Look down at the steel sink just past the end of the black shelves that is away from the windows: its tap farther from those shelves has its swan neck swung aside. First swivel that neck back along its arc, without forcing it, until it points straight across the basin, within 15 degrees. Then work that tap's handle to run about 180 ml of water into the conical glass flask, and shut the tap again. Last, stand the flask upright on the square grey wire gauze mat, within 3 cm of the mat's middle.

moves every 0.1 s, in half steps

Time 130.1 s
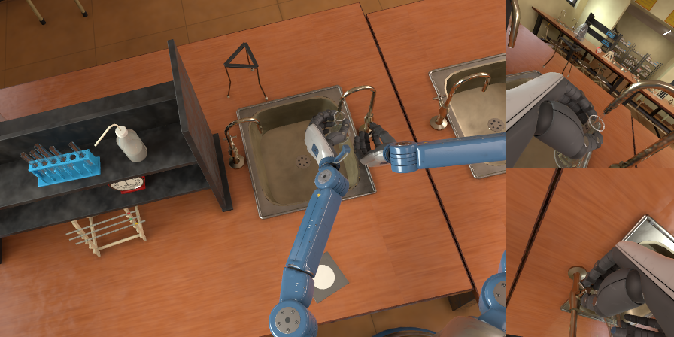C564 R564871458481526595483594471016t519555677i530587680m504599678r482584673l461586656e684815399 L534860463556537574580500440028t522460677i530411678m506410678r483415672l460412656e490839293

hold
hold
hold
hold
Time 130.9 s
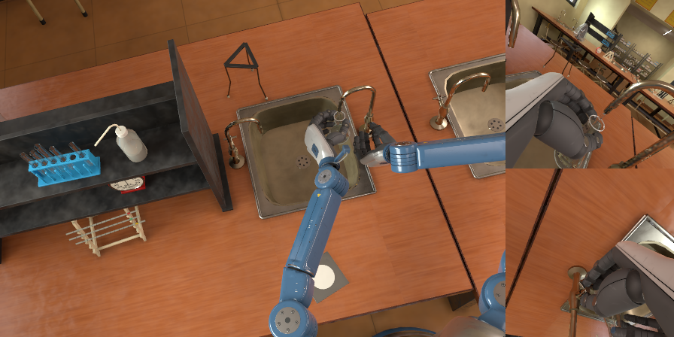C564 R563871458481526595483594471016t519555677i531587680m504599678r482584673l461586656e684815399 L534860463556537574580500440028t522460677i530411678m506410678r483415672l460412656e490839293

hold
hold
R507494497501502503500
R507494497497506515500
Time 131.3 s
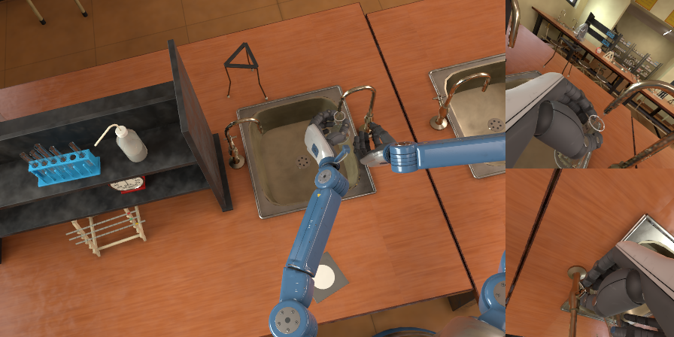C564 R563871458481526595482594471016t520555677i531587680m504598677r482584673l461586656e684815399 L534860463556537574580500440028t522460677i530411678m506410678r483415672l460412656e490839293

R508494498494510527500
R509494497492510533500
R509494497493510536500
R508496498493510536500e536498476
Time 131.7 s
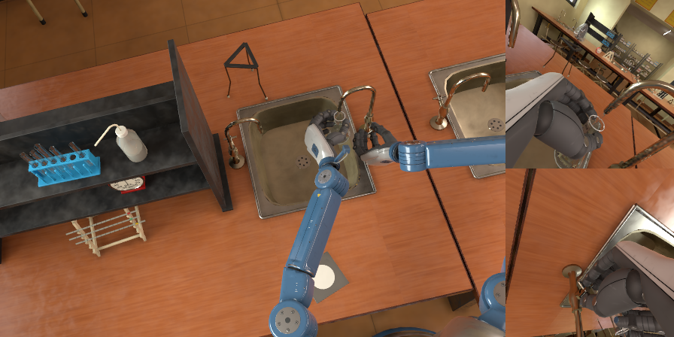C564 R564871458481526595459586469015t520555677i531587680m504598677r482584673l461586656e690814395 L534860463556537574580500440028t522460677i530411678m506410678r483415672l460412656e490839293

R507496497493510536500
R507496497491510535500
R507496497491510535500
R508496496493508536500
